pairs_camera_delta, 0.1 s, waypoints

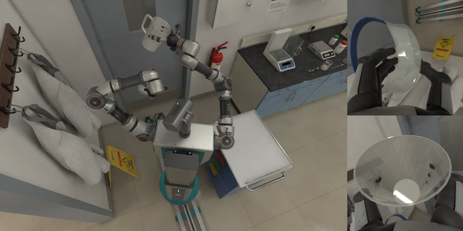R -93 -482 1092, -85 -47 24, 50 -56 67, 108, tips 0 -65 145, 23 60 147, 0 60 147, -23 58 147. L -159 -164 1258, -26 -3 97, 5 100 4, 36, tips 0 32 144, 23 -29 146, 0 -21 146, -23 -31 146. Base. Camera 2361, 0 -53 -85

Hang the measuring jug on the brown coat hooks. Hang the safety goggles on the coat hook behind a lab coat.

R: position x=+0 y=+0 z=-1 rotation rx=+0.0 ry=+0.0 rz=-0.1 grip=-14 thumb thumb_x=+0 thumb_y=+24 thumb_z=+3 index index_x=+0 index_y=-10 index_z=+2 middle middle_x=+0 middle_y=-13 middle_z=+2 ring ring_x=+0 ring_y=-17 ring_z=+2 | L: position x=+0 y=+0 z=-1 rotation rx=+0.1 ry=+0.1 rz=-0.1 grip=-14 thumb thumb_x=+0 thumb_y=-21 thumb_z=-6 index index_x=+0 index_y=+11 index_z=-3 middle middle_x=+0 middle_y=+10 middle_z=-3 ring ring_x=+0 ring_y=+11 ring_z=-3 | base forward=+46 left=+23 turn_left=+7.6
